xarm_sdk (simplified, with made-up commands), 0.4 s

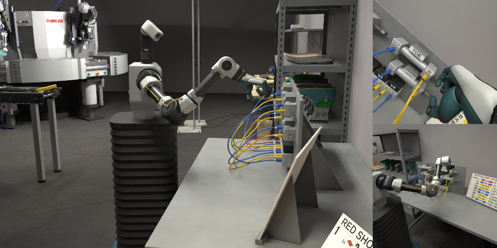R 541 -527 363, 30 -2 -95, 95 -5 30, 13, tips 17 28 106, 17 67 108, 6 43 74, -10 40 66, -21 39 60. Base. Camera 205 -2210 651, 0 97 -22, 100 -1 -1
arm.set_servo_cartesian([540.6, -527.2, 362.9, 162.4, 0.0, 87.0])
arm.set_gripper_position(112)
arm.move_thumb(17.4, 27.5, 106.3)
arm.move_index(17.5, 67.0, 108.0)
arm.move_middle(6.4, 43.4, 74.1)
arm.move_ring(-9.6, 40.1, 66.0)
arm.move_little(-21.5, 39.4, 59.9)
base.move(0.0, 0.0, 0.0)

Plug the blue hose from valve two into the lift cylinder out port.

arm.set_servo_cartesian([535.4, -534.2, 345.9, 167.4, -10.4, 73.5])
arm.move_thumb(17.3, 27.5, 106.3)
arm.move_middle(5.7, 43.6, 74.1)
arm.move_ring(-9.7, 40.1, 66.0)
arm.move_little(-21.3, 39.5, 59.9)
base.move(0.1, 0.0, 0.0)
